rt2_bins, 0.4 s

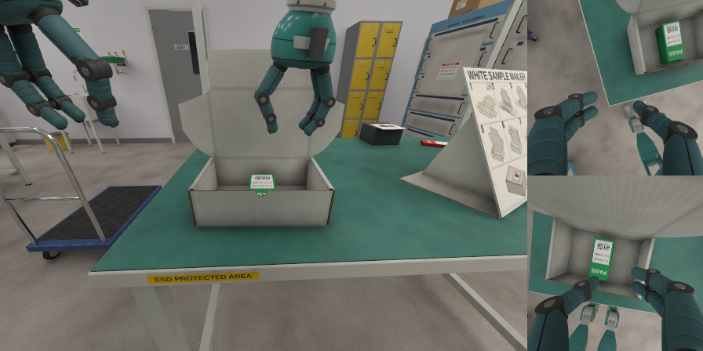R 534 -46 174, 21 8 -98, 25 -97 -3, 44, tips 0 -31 146, 12 30 147, -12 31 147. L 441 217 205, 19 -8 -98, -27 -96 3, 49, tips 0 34 146, 12 -32 147, -12 -32 146. Base. Head 0 26. Camera 199 0 238, 90 0 -43, 0 -100 0

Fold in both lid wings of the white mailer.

0 143 64 173 134 99 231 193 128 129 128 128 127 128 128 127 128 197 114 149 123 99 28 204 128 125 127 128 130 128 128 129 128 128 128 128 128 128
